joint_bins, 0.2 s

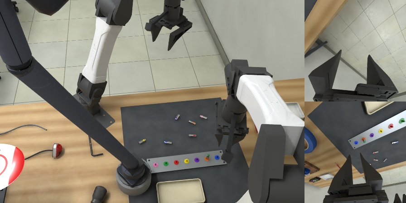R joints 44 -5 114 63 91 6, 231 -131 95, 12 9 -99, -62 78 0, 27. L joints 0 27 72 83 89 2, 398 294 118, -3 -2 -100, -4 100 -2, 75. Camera -226 -295 780, 46 46 -76, 73 -69 2

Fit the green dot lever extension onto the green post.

154 126 138 118 130 135 91 128 128 128 128 128 128 255
